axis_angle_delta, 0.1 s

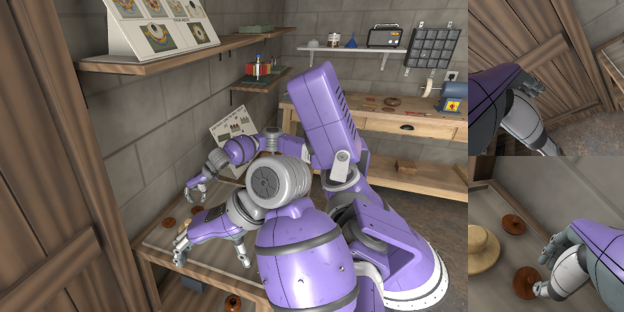R 610 -136 914, 0 0 -100, 100 10 0, 27, tips 15 26 125, 24 68 125, 6 68 125, -10 40 66. L 370 350 1202, 0 0 -100, -100 0 0, 96, tips 15 12 123, 21 -106 124, 4 -106 125, -13 -107 122. Base. Camera 259 653 1592, 20 -85 -49, -98 -22 -2

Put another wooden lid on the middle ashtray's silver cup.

right position: 0.1 0.0 -0.1; rotation: 0.13 -0.99 0.02 0.4; gripper: 2.7; thumb: 0.0 0.0 0.0; index: 0.0 0.0 0.0; middle: 0.0 0.0 0.0; ring: 0.0 0.1 0.0
left position: 0.0 0.0 0.0
base: 0.0 0.0 0.0
